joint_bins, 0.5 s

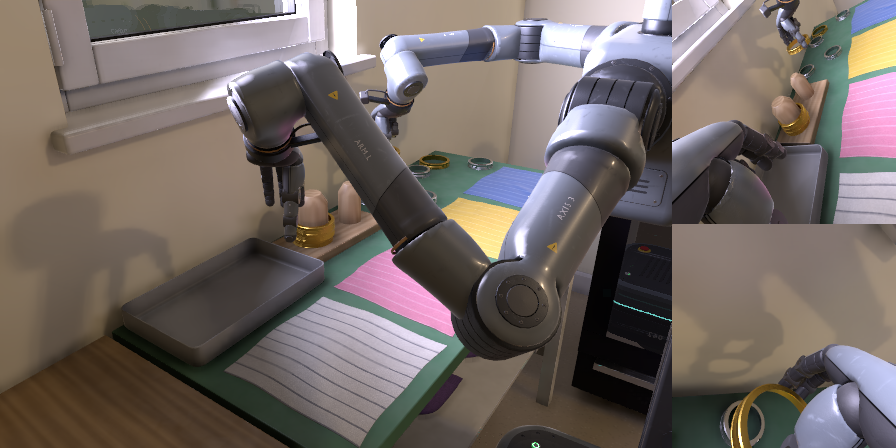R joints 76 52 -69 95 -129 96 -79, 596 -130 932, 4 0 -100, 71 -70 3, 83, tips 17 -4 124, 28 95 125, 6 96 125, -14 43 56. L joints 1 56 29 120 92 -98 -30, 448 392 1005, 0 0 -100, -60 80 -1, 96, tips 17 13 122, 29 -106 123, 6 -107 125, -18 -107 121. Torso joints 612. Base. Camera -34 967 1344, 52 -74 -43, -83 -56 -3

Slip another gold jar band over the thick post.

143 93 128 113 127 108 91 181 128 128 128 128 128 128 128 128 128 128 128 128 129 129 128 128 129 127 129 255 128 128 128 128 128 128 128 128 128 128 128 128 126 128 128 128
